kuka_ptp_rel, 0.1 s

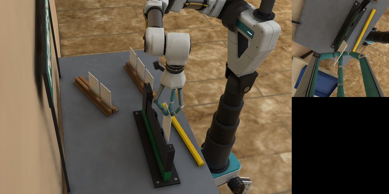R joints 109 -5 -97 62 -69 91 76, 499 200 325, 0 0 -100, -98 18 0, 0, tips 0 -7 199, 4 4 199, -4 4 199. Torso joints 449. Base. Camera 956 919 1174, -33 -66 -68, -91 40 5

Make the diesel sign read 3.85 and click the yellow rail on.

PTP_REL {A1 -0.38, A2 0.02, A3 -0.30, A4 0.50, A5 -0.37, A6 -0.41, A7 0.10}
GRIP(16.7)
